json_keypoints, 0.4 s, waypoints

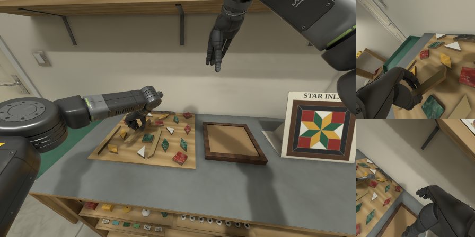R 600 -117 1228, -1 0 -100, 100 0 -1, 96, tips 15 -12 123, 21 106 124, 4 106 125, -13 107 122, -28 104 102. L 639 203 915, -1 1 -100, -40 -92 0, 16, tips 15 -31 124, 24 -62 125, 6 -62 125, -10 -41 57, -21 -40 52. Base. Head 0 26. Camera 159 1 1301, 83 0 -56, 1 -100 0
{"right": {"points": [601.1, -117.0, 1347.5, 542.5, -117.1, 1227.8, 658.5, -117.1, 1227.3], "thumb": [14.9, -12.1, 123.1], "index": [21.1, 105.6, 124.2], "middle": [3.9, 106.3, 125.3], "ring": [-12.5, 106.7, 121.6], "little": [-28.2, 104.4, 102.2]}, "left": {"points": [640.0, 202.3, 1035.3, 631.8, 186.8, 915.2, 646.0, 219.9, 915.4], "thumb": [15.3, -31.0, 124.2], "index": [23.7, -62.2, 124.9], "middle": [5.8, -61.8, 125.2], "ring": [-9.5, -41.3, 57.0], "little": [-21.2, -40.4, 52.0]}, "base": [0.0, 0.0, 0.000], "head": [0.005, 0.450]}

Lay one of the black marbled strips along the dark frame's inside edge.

{"right": {"points": [600.7, -116.8, 1347.8, 542.5, -116.9, 1227.9, 658.5, -116.9, 1227.7]}, "left": {"points": [643.5, 190.4, 1045.3, 637.9, 182.1, 925.2, 648.0, 200.7, 925.3], "thumb": [17.3, -50.0, 118.2], "index": [22.8, -54.3, 122.6], "middle": [5.8, -52.1, 121.2], "ring": [-9.6, -41.5, 56.6], "little": [-21.1, -41.1, 51.8]}, "base": [-0.4, -0.3, 0.000]}
